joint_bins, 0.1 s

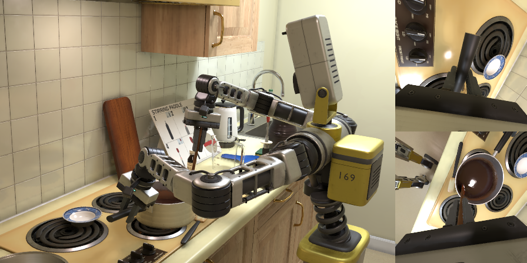R joints 101 -4 -74 74 -85 99 -54, 411 116 244, 4 14 -99, 70 70 13, 9. L joints 67 80 -68 109 -108 71 122, 465 402 93, 41 4 -91, 91 2 42, 23. Torso joints 466. Base. Camera -375 1341 673, 52 -81 -25, -83 -55 4

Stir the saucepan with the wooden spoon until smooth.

129 127 126 125 124 125 124 0 128 128 128 128 128 128 128 40 128 128 128 128
